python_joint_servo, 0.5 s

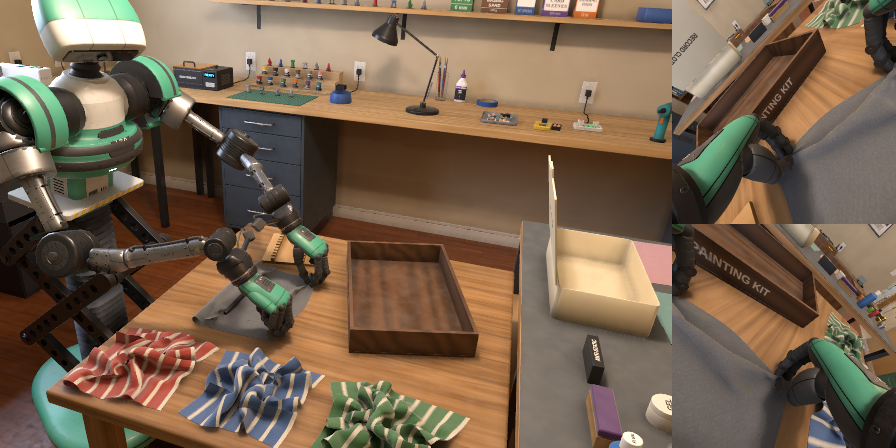R joints 38 14 -18 80 16 -67 10, 637 -180 754, 1 0 -100, 99 11 1, 0, tips 17 44 122, 23 56 125, 6 54 123, -10 43 56, -22 42 51. L joints 63 20 -69 75 25 -60 53, 633 33 754, 5 -2 -100, -99 11 -5, 1, tips 16 -40 123, 23 -56 124, 6 -57 124, -10 -43 57, -21 -41 52. Torso joints 216. Base. Camera 1040 -1003 1425, -29 86 -42, 94 34 4
right.servo_j([0.663, 0.247, -0.319, 1.400, 0.272, -1.170, 0.169])
right.gripper.move(0.000)
right.move_thumb(0.017, 0.044, 0.122)
right.move_index(0.023, 0.056, 0.125)
right.move_middle(0.006, 0.054, 0.123)
right.move_ring(-0.010, 0.043, 0.056)
right.move_little(-0.022, 0.042, 0.051)
left.servo_j([1.098, 0.350, -1.201, 1.316, 0.445, -1.045, 0.918])
left.gripper.move(0.001)
left.move_thumb(0.016, -0.040, 0.123)
left.move_index(0.023, -0.056, 0.124)
left.move_middle(0.006, -0.057, 0.124)
left.move_ring(-0.010, -0.043, 0.057)
left.move_little(-0.021, -0.041, 0.052)
torso.move(0.216)
base.move(0.000, 0.000, 0.000)

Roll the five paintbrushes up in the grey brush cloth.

right.servo_j([0.638, 0.260, -0.309, 1.471, 0.271, -1.182, 0.179])
right.move_thumb(0.018, 0.058, 0.116)
right.move_index(0.022, 0.047, 0.121)
right.move_middle(0.006, 0.047, 0.120)
right.move_ring(-0.011, 0.043, 0.056)
right.move_little(-0.021, 0.042, 0.051)
left.servo_j([1.102, 0.372, -1.189, 1.375, 0.441, -1.080, 0.927])
left.gripper.move(0.000)
left.move_thumb(0.017, -0.056, 0.117)
left.move_index(0.021, -0.046, 0.121)
left.move_middle(0.005, -0.049, 0.120)
left.move_ring(-0.010, -0.043, 0.056)
left.move_little(-0.021, -0.042, 0.051)
